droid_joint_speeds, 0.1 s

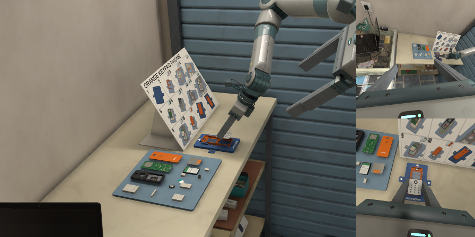R joints 54 80 -101 124 20 -66 -67, 438 -536 909, 40 -34 -85, -65 -76 0, 45. L joints 69 43 -32 133 -91 87 49, 515 110 1360, 38 -64 -66, -61 -71 34, 128. Torso joints 876. Base. Camera 996 878 1757, -24 -86 -46, -95 30 -8

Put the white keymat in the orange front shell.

[-0.08, -0.07, -0.03, -0.10, -0.09, 0.05, 0.08, 0.69, 0.00, 0.00, 0.00, 0.00, 0.00, 0.00, 0.00, 0.00, 0.000, 0.000, 0.000, 0.00]
